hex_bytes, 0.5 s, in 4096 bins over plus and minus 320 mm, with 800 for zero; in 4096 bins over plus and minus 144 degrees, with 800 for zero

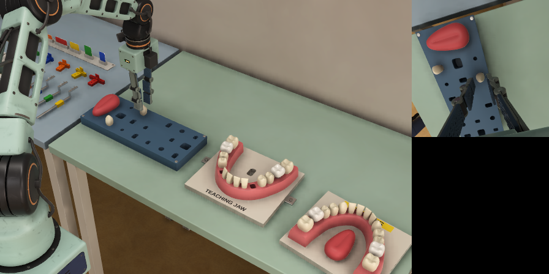R -168 924 1275, 0 100 1, 58 -1 82, 28. Base. Camera 1002, 1 64 77, 100 -1 0

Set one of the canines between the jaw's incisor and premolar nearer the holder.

7FD8018928018007FAFF1800800800
